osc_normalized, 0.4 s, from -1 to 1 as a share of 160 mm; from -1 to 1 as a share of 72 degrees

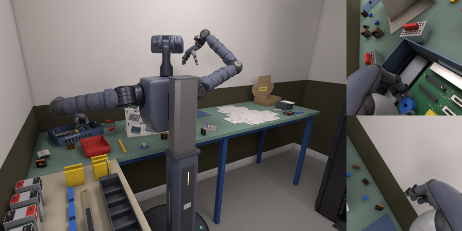R 357 -379 462, 0 0 -100, 91 42 0, 96, tips 15 -12 123, 21 106 124, 4 106 125, -13 107 122, -28 104 102. L 523 389 38, 0 0 -100, 7 100 0, 17, tips 15 -30 124, 23 -61 125, 6 -63 125, -10 -40 63, -21 -39 57. Base. Camera -876 536 547, 81 -51 -31, -53 -85 1

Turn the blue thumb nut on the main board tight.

[0.000, 0.000, 0.000, 0.000, 0.000, 0.000, -1.00, 0.000, 0.000, 0.000, 0.000, 0.000, 0.000, 0.000, 0.000, 0.000, 0.000, 0.000, 0.000, 0.000, 0.000, 0.000, 0.001, -0.004, -0.003, 0.000, -0.002, -0.448, 0.97, 0.000, 0.000, 0.000, 0.005, 0.007, 0.004, -0.003, 0.008, -0.001, 0.001, 0.000, -0.026, 0.006, -0.008, -0.013, 0.000, 0.000, 0.000]
